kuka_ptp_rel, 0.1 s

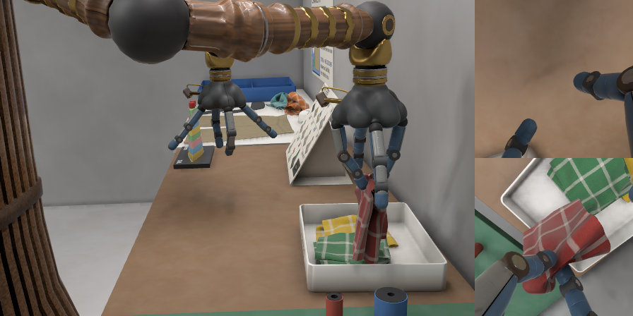R joints 39 70 -88 80 69 -89 40, 776 -238 212, 0 0 -100, 100 1 0, 1, tips 0 -9 180, 116 0 177, 0 12 182, -116 0 177. L joints 67 69 -112 130 60 -87 -2, 470 234 174, 0 0 -100, -34 94 0, 70, tips 0 45 179, 144 0 159, 0 -45 179, -146 0 158. Torso joints 494. Base. Camera 589 -1220 522, -6 97 -26, 100 5 -4

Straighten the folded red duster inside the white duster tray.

R: PTP_REL {A1 0.18, A2 0.00, A3 0.02, A4 0.57, A5 -0.01, A6 -0.22, A7 0.34}
R: GRIP(0.0)
L: GRIP(70.5)
